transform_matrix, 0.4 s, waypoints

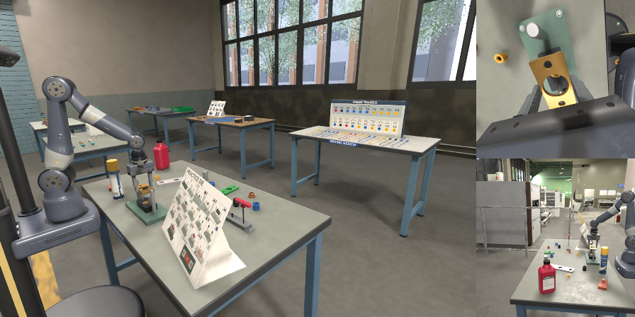R 363 -123 126, 0 0 -100, -100 1 0, 58. Base. Camera -30 -1256 580, 63 72 -29, 75 -67 -4
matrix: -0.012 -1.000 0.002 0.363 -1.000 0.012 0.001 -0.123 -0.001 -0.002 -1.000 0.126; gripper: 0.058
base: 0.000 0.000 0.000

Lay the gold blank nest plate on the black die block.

matrix: -0.004 -1.000 0.002 0.362 -1.000 0.004 0.000 -0.123 0.000 -0.002 -1.000 0.121; gripper: 0.049
